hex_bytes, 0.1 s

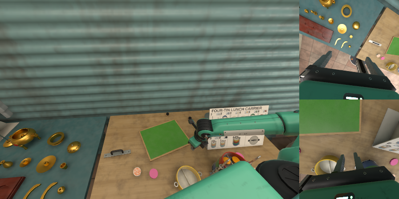R 276 655 331, 6 100 6, 86 -8 50, 30. L -548 287 241, 0 100 0, 94 0 34, 110. Base. Head -20 40. Camera 788, 0 65 76, 100 0 0

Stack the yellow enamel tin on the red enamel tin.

7BA7208308297E89E1BB3800800800800800800000800800800800800
